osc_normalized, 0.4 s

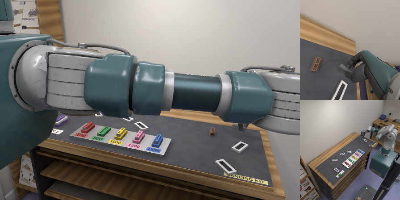R 574 -492 75, 1 0 -100, 93 -36 1, 8, tips 15 33 124, 24 56 126, 7 55 126, -10 40 61, -21 40 55. Base. Camera -244 -396 456, 89 29 -36, 32 -95 1

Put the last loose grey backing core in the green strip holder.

[-0.153, 0.521, 0.055, -0.003, -0.003, 0.508, 1.00, 0.000, 0.000, 0.000, 0.000, 0.000, 0.000, 0.000, 0.000, 0.000, 0.000, 0.003, -0.006, -0.002, 0.008, -0.013, 0.000, 0.000, 0.000]
